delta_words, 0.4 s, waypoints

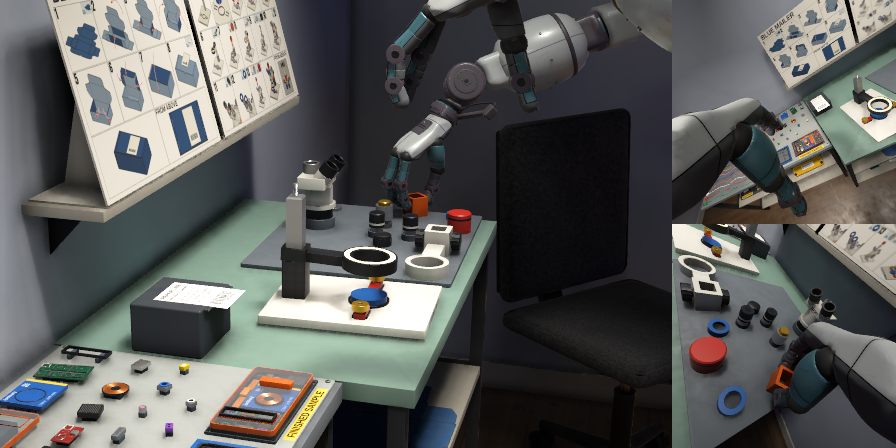R 169 619 2180, -1 100 0, -89 -1 -46, 33, tips 21 31 153, 30 83 155, 6 85 154. L 151 236 1269, 0 100 0, 98 0 -22, 119, tips 22 14 152, 30 -130 154, 6 -130 154. Base. Camera 662, 0 30 96, 100 -1 0

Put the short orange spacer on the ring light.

R left 1 up 13 near 2 close 15t502518495i499487497m500495498 B500500500
